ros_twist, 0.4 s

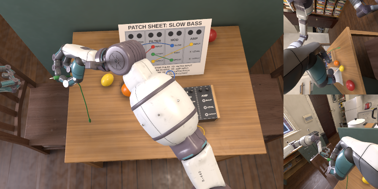R 587 -123 471, -53 55 -65, 72 69 -1, 0, tips 24 47 133, 27 70 135, 9 56 78. L 647 152 250, 58 -50 -64, 65 76 0, 12, tips 24 -35 133, 26 -81 135, 9 -55 93. Base. Camera 332 -433 1154, 34 7 -94, 19 -98 0

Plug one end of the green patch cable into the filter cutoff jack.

right_twist: {linear: {x: -0.185, y: -0.084, z: 0.022}, angular: {x: 0.07, y: 0.05, z: 0.09}}
right_gripper: {position: 0.000}
right_thumb: {thumb_x: 0.000, thumb_y: 0.000, thumb_z: 0.000}
right_index: {index_x: 0.000, index_y: 0.000, index_z: 0.000}
right_middle: {middle_x: 0.000, middle_y: 0.000, middle_z: 0.000}
left_twist: {linear: {x: 0.000, y: 0.000, z: 0.000}, angular: {x: 0.00, y: 0.00, z: 0.00}}
left_gripper: {position: 0.012}
left_thumb: {thumb_x: 0.000, thumb_y: 0.000, thumb_z: 0.000}
left_index: {index_x: 0.000, index_y: 0.000, index_z: 0.000}
left_middle: {middle_x: 0.000, middle_y: 0.000, middle_z: 0.000}
cmd_vel: {linear: {x: 0.000, y: 0.000}, angular: {z: 0.000}}
